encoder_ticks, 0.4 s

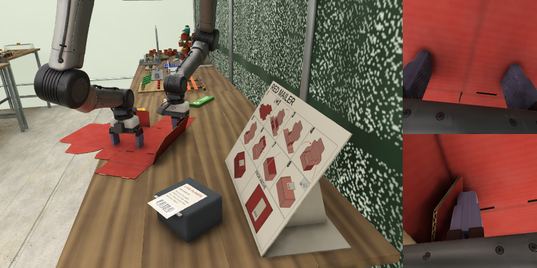R joints 26 29 -111 104 13 -69 -5, 133 -97 835, 5 2 -100, 95 32 5, 0. L joints 4 25 -67 94 13 -73 -7, 213 94 815, 0 0 -100, -95 -32 0, 94. Torso joints 603. Base. Camera -653 741 1277, 57 -72 -39, -80 -60 -4
2348,2377,786,3236,2196,1264,1996,0,2089,2329,1288,3123,2201,1216,1972,94,603,0,0,2048

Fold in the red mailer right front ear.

2338,2372,784,3235,2186,1259,2002,0,2085,2327,1285,3102,2196,1233,1971,94,602,0,0,2048
